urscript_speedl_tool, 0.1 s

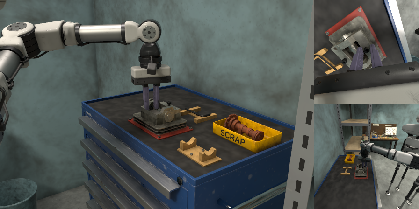R -20 317 926, 1 100 0, -96 1 -29, 18. Base. Camera 1357, 0 32 95, 100 1 0

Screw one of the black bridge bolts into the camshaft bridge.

speedl(in_tool([0.001, 0.000, 0.000, 0.02, -0.07, -2.23]), a=5)
rq_move(254)
set_base([0.000, 0.000, 0.00])
